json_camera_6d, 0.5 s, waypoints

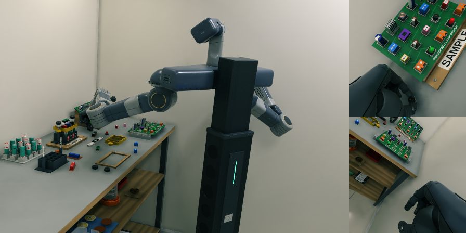R 296 -29 2079, -9 96 26, -93 -17 32, 11, tips 14 28 124, 15 66 125, 7 43 74, -10 40 66, -21 39 60. L -464 62 2049, -9 96 26, 76 23 -61, 4, tips 15 -32 124, 16 -58 126, 6 -44 74, -10 -40 66, -22 -39 60. Base. Camera 650, 9 -96 -26
{"right": {"position": [0.296, -0.029, 2.079], "rotation": [-0.356, 0.211, -0.910, -0.930, -0.172, 0.324], "gripper": 0.011, "thumb": [0.014, 0.028, 0.124], "index": [0.015, 0.066, 0.125], "middle": [0.007, 0.043, 0.074], "ring": [-0.010, 0.040, 0.066], "little": [-0.021, 0.039, 0.060]}, "left": {"position": [-0.464, 0.062, 2.049], "rotation": [0.643, -0.147, 0.751, 0.761, 0.232, -0.606], "gripper": 0.004, "thumb": [0.015, -0.032, 0.124], "index": [0.016, -0.058, 0.126], "middle": [0.006, -0.044, 0.074], "ring": [-0.010, -0.040, 0.066], "little": [-0.022, -0.039, 0.060]}, "base": [0.000, 0.000, 0.000]}

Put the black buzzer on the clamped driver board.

{"right": {"position": [0.296, -0.029, 2.080], "rotation": [-0.357, 0.211, -0.910, -0.930, -0.176, 0.324], "gripper": 0.011, "thumb": [0.015, 0.028, 0.124], "index": [0.016, 0.065, 0.125], "middle": [0.006, 0.043, 0.074], "ring": [-0.010, 0.040, 0.066], "little": [-0.021, 0.039, 0.060]}, "left": {"position": [-0.422, 0.022, 2.048], "rotation": [0.635, -0.145, 0.759, 0.768, 0.225, -0.600], "gripper": 0.001, "thumb": [0.017, -0.042, 0.121], "index": [0.018, -0.047, 0.122], "middle": [0.006, -0.044, 0.071], "ring": [-0.010, -0.040, 0.063], "little": [-0.021, -0.039, 0.057]}, "base": [0.000, 0.000, 0.000]}
